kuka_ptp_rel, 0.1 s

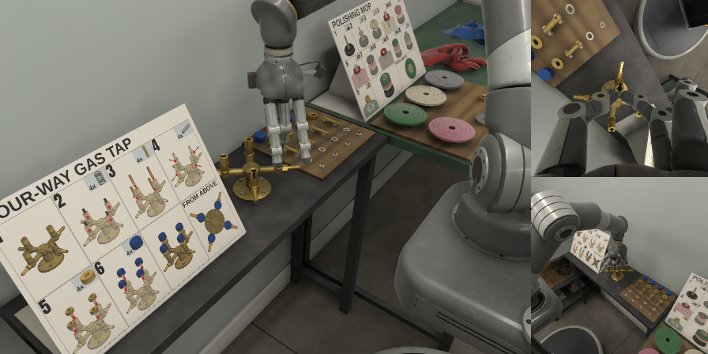R joints 58 39 64 109 -57 72 -139, 545 -66 148, -5 4 -100, -78 62 6, 5, tips 0 -16 175, 30 103 173, 0 12 177, -30 99 175. Torso joints 700. Base. Camera 8 666 727, 49 -62 -61, -79 -62 0

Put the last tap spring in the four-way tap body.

PTP_REL {A1 0.30, A2 -0.12, A3 0.17, A4 0.60, A5 0.04, A6 -0.80, A7 0.57}
GRIP(0.0)
